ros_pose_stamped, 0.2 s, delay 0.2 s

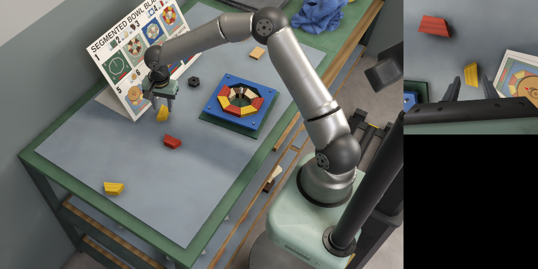R 628 16 60, -1 0 -100, 95 32 0, 44. Camera -18 739 1162, 34 -50 -80, -84 -55 -1
pose: {position: {x: 0.6283, y: 0.0164, z: 0.0600}, orientation: {x: -0.582, y: -0.813, z: 0.001, w: 0.003}}
gripper: {position: 0.0438}

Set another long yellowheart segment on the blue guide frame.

pose: {position: {x: 0.6278, y: 0.0159, z: 0.0571}, orientation: {x: -0.583, y: -0.813, z: -0.001, w: 0.001}}
